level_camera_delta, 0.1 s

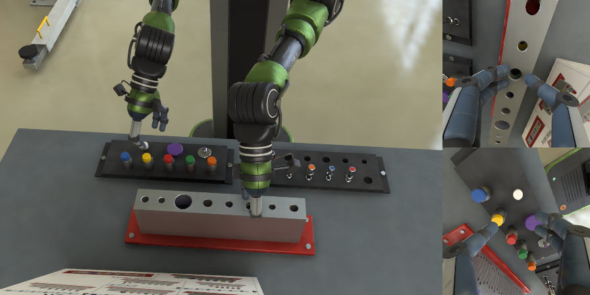R -178 756 669, 0 100 0, 47 0 88, 55, tips 0 -36 146, 12 35 147, -12 35 147. L 64 721 451, 1 100 5, 7 5 -100, 20, tips 0 20 145, 12 -17 147, -12 -17 147. Base. Camera 861, 0 77 64, 100 0 0

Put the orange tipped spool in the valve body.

R500500500500500500501t500500500i500500500m500500500 L500500500500500500508t500503500i500496500m500495500 B500500500
